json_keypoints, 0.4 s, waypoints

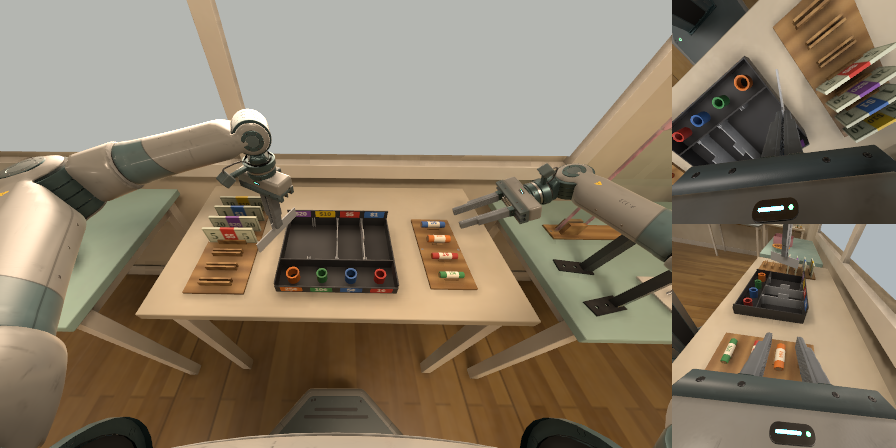R 600 -366 121, 1 87 -50, 100 -1 0, 44. L 570 168 129, 0 0 -100, 49 87 0, 2. Base. Head 0 47. Camera 136 -1 587, 68 0 -73, 0 -100 0
{"right": {"points": [599.0, -469.8, 180.2, 568.2, -365.3, 120.6, 632.2, -366.0, 120.6]}, "left": {"points": [570.1, 167.3, 248.7, 575.7, 177.2, 128.8, 564.7, 157.9, 128.7]}, "base": [0.0, 0.0, 0.000], "head": [0.002, 0.814]}

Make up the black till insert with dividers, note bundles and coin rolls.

{"right": {"points": [599.0, -469.9, 180.2, 568.2, -365.3, 120.6, 632.3, -366.1, 120.6]}, "left": {"points": [583.1, 101.3, 240.8, 584.7, 111.4, 120.9, 581.6, 91.4, 120.8]}, "base": [-0.2, -0.2, 0.000]}
